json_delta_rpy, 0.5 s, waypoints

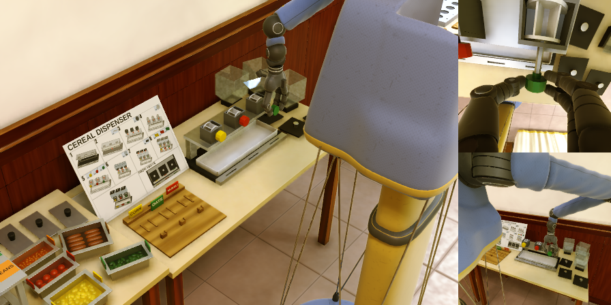R 602 -343 179, 0 -3 -100, 4 -100 3, 32, tips 0 -27 176, 15 27 178, -15 29 178. Base. Camera -559 1402 1522, 50 -62 -60, -78 -63 1

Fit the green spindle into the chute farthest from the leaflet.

{"arm": {"position": {"x": 13.0, "y": -0.2, "z": 0.2}, "rotation": {"roll": 0.0, "pitch": -0.1, "yaw": 0.0}, "grip": 0.12, "thumb": {"thumb_x": 0.0, "thumb_y": 18.4, "thumb_z": -6.9}, "index": {"index_x": 0.0, "index_y": -14.2, "index_z": -4.3}, "middle": {"middle_x": 0.0, "middle_y": -15.7, "middle_z": -4.8}}, "base": {"forward": 0.0, "left": 0.1, "turn_left": 0.0}}
